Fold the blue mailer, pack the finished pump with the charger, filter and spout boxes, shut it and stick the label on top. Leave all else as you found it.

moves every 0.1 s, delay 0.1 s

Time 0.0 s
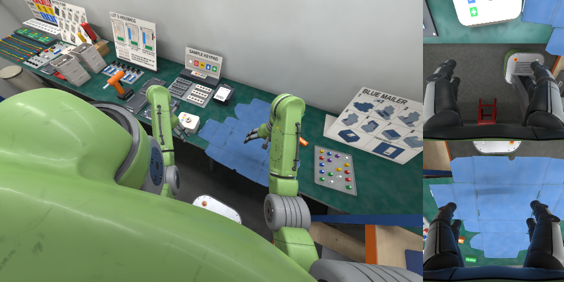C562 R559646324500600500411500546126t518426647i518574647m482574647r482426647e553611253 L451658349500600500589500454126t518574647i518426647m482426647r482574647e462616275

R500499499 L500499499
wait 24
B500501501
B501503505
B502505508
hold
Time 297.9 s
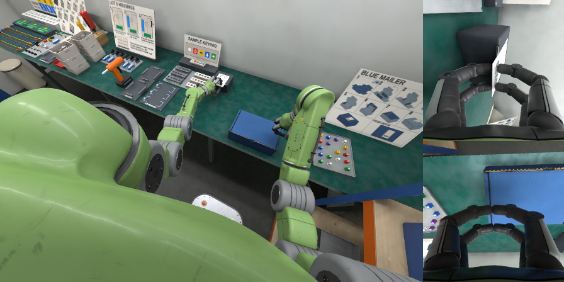C562 R584642339508598516410500544000t518492630i518505630m482506630r482493630e561615262 L513662445560529574514405527005t519512631i518491631m482491631r482510631e468615326

Lt500495497i500506496m500506496r500493496
Lt500489494i500512491m500513490r500486490
Lt500486492i500516487m500517486r500480486
Lt500489493
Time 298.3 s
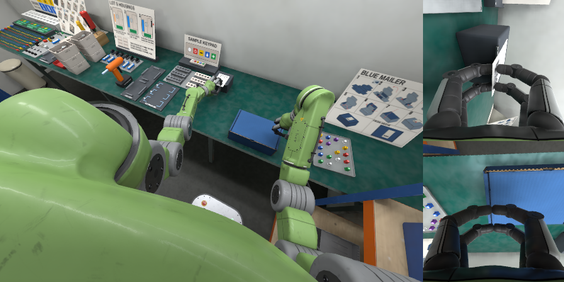C562 R584642339508598516410500544000t518492630i518505630m482506630r482493630e561615262 L513661445560529574514405526000t519510629i518496629m482494630r482509630e468615326

Lt500490494i500514490m500514490
hold
hold
L500496498497501501500
L501487499494501503500
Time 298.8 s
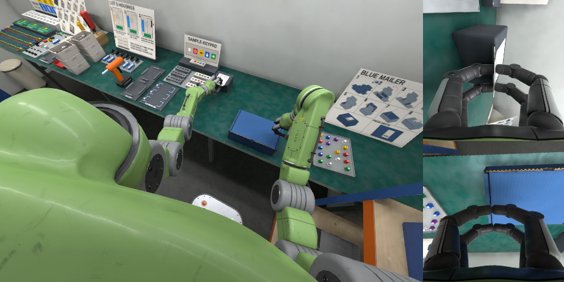C562 R584642339508598516410500544000t518492630i518505630m482506630r482493630e561615262 L513660445560529575513404526000t519509629i518497628m482496629r482509630e468615327

L502479501493500504500
L503475503494500504500e503479506
Ri500498499 L503477505494500503500e503482509
L503478506494500503500e503484510
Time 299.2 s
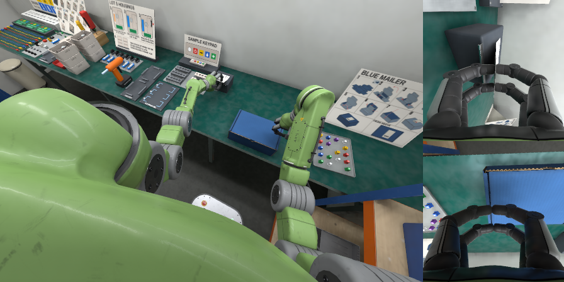C562 R584642339508598516410500544000t518492630i518505630m482506630r482493630e561615262 L514654446559538571518408535000t519508629i518496628m482496629r482508630e469608327

L503478505494500503500e503486508
L502479502495500503500
L500479497497500502500
L498479493497500502500
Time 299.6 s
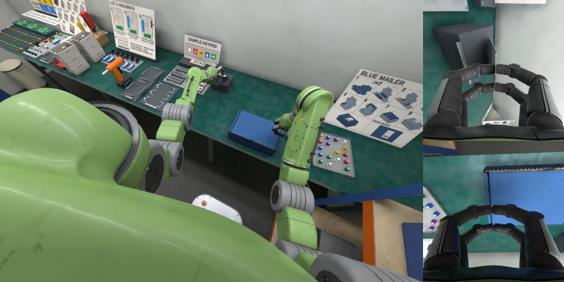C562 R584643339508598516410500544000t518492630i518505630m482506630r482493630e561615262 L515646448557546568521412542000t519508629i518496628m482496629r482508630e470602330

L497479492e499496495
L497479492
L498481493
L498482495
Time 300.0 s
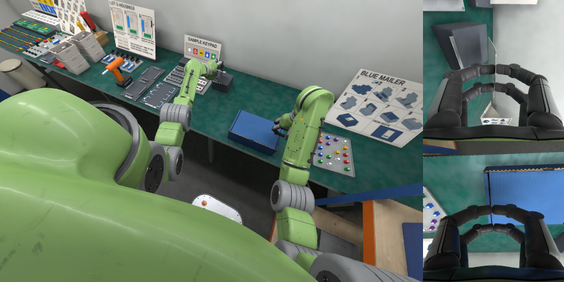C562 R584642339508598516410500544000t518492630i518505630m482506630r482493630e561615262 L514637446556549567523414545000t519508629i518496628m482495629r482508630e470600327

L499489496
hold
Rr500501499
hold
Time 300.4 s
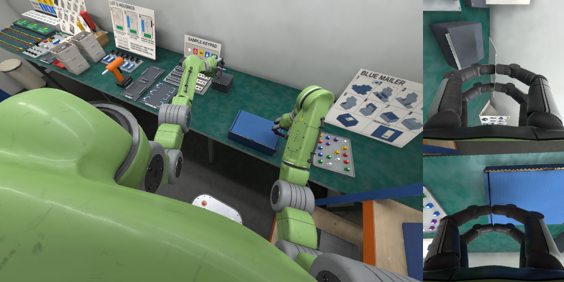C562 R584642339508598516410500544000t518492630i518505630m482506630r482493630e561615262 L513633444556549567523414545000t519508629i518496628m482495629r482508630e469599326

L503497498501501499500
Rr500502499 L516489496507502497500
L530481494513503495500
L535475491515503493500
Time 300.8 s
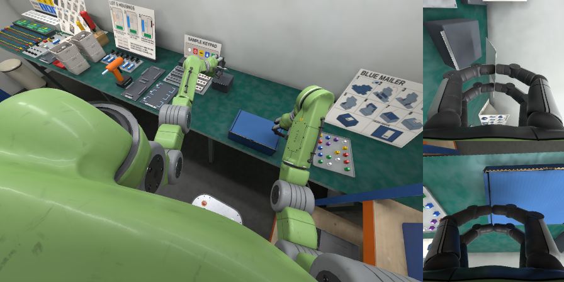C562 R584642339508598516410500544000t518492630i518505630m482506630r482493630e561615262 L516631444558545568522411541000t519508629i518496628m482495629r482508630e470600324

L533473489515502492500
L530472487516501492500
L528472485516501492500
L525471483515500491500
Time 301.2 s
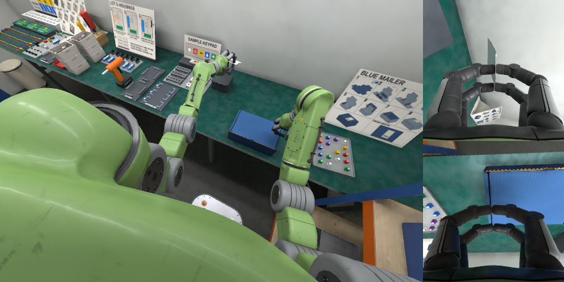C562 R584642339508598516410500544000t518492630i518505630m482506630r482493630e561615262 L530619440564523574513403519000t519508629i518496628m482495629r482508630e474607319

L523470480515498490500t499491493m500514491r500482486
L521471477514496491500
Rt500501499 L517472475513495491500
Rr500503499 L513473471512493490500
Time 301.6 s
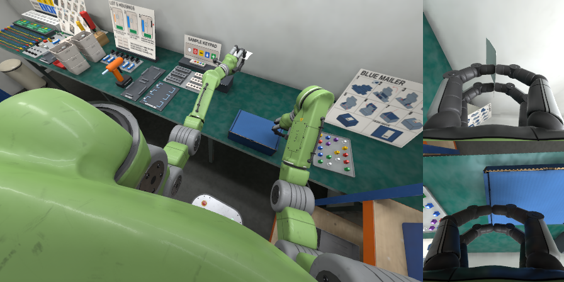C562 R584642339508598516410500544000t518492630i518505630m482506630r482493630e561615262 L541606433563499578500400498000t518508629i518496628m482495629r482507630e477614311

L510477466510490489500
L505483461506488490500
Ri500498498 L501491456501487492500
L499501454496488495500
